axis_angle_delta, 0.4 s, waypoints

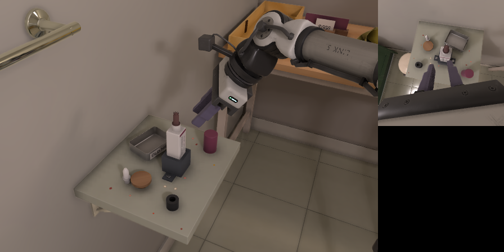R 678 -445 177, 39 -41 -82, -61 -79 11, 28. Camera 1015 13 571, -45 -66 -60, -83 55 2

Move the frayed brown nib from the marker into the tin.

position: 0.4 -2.7 1.1; rotation: -0.02 -0.71 -0.71 12.0
